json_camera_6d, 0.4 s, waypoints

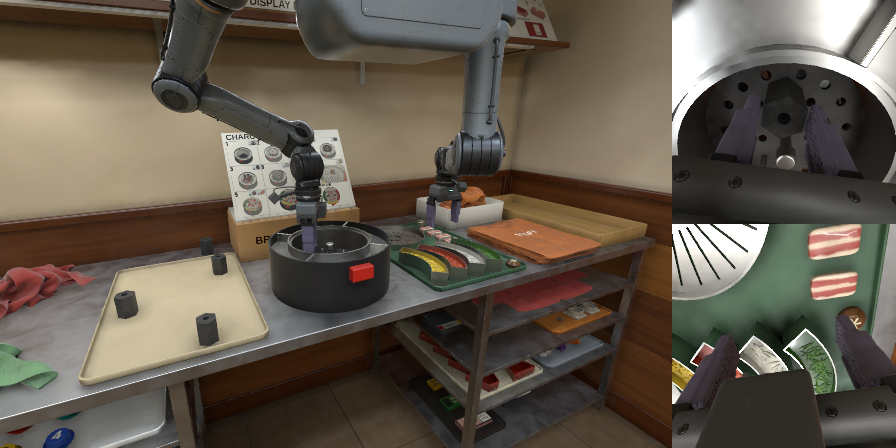R 360 -12 1168, 2 95 30, 90 -15 42, 94. L -69 54 932, 2 95 30, 7 -30 95, 44. Base. Camera 448, -1 -95 -30
{"right": {"position": [0.360, -0.012, 1.168], "rotation": [-0.442, -0.264, 0.857, 0.897, -0.149, 0.417], "gripper": 0.094}, "left": {"position": [-0.069, 0.054, 0.932], "rotation": [-0.997, -0.006, 0.076, 0.074, -0.304, 0.950], "gripper": 0.044}, "base": [0.000, 0.000, 0.000]}

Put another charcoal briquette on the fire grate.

{"right": {"position": [0.360, -0.012, 1.168], "rotation": [-0.442, -0.265, 0.857, 0.897, -0.149, 0.417], "gripper": 0.094}, "left": {"position": [-0.128, -0.002, 0.929], "rotation": [-0.999, -0.004, 0.053, 0.052, -0.301, 0.952], "gripper": 0.054}, "base": [0.000, 0.000, 0.000]}
